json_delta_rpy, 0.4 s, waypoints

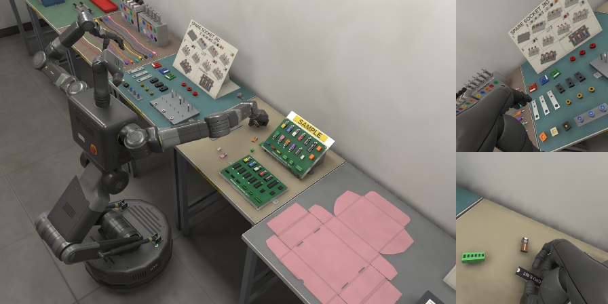R 703 -304 7, 5 21 -98, 97 -24 0, 11, tips 18 28 106, 17 66 108, 6 43 74, -10 40 66, -22 39 60. L 362 433 236, 0 0 -100, -100 0 0, 96, tips 15 12 123, 21 -106 124, 4 -106 125, -13 -107 122, -28 -104 102. Base. Camera -560 -1250 1346, 53 47 -70, 70 -71 5

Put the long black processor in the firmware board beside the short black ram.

{"right": {"position": {"x": -0.1, "y": 0.7, "z": -6.0}, "rotation": {"roll": 0.0, "pitch": -0.1, "yaw": 0.0}, "thumb": {"thumb_x": -0.1, "thumb_y": -0.5, "thumb_z": 0.8}, "index": {"index_x": 0.0, "index_y": 0.0, "index_z": -0.1}, "middle": {"middle_x": 0.0, "middle_y": 0.0, "middle_z": 0.1}, "ring": {"ring_x": -0.1, "ring_y": 0.4, "ring_z": -0.6}, "little": {"little_x": 0.6, "little_y": 0.0, "little_z": -0.5}}, "left": {"position": {"x": -0.9, "y": -0.6, "z": 0.3}, "rotation": {"roll": 0.1, "pitch": -0.1, "yaw": 0.0}}}
